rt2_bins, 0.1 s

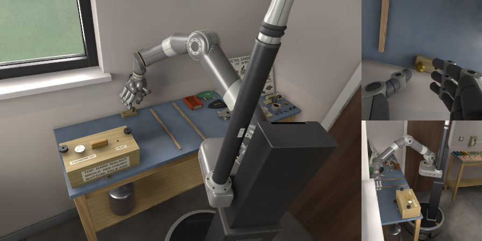R 589 461 85, 5 17 -98, -62 78 10, 42, tips 0 -34 176, 30 31 178, 0 31 178, -30 31 178. Base. Camera -501 416 866, 75 -17 -63, -13 -99 11

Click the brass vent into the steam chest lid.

0 128 128 121 128 128 128 196 128 129 127 128 126 128 128 126 128 128 126 128 128 128 128
